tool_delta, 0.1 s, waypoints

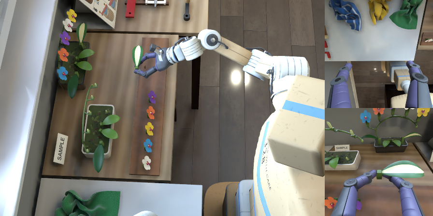R -168 1538 898, -84 54 0, 6 10 99, 8, tips 0 -12 145, 0 13 146. L -126 1275 144, 0 100 0, 3 0 100, 126, tips 0 75 146, 0 -74 147. Base. Camera 1664, -5 90 43, 100 5 0

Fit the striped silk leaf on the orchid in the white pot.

R503426520501500501492t500510495i500485493 L500501500500499500500 B500499500
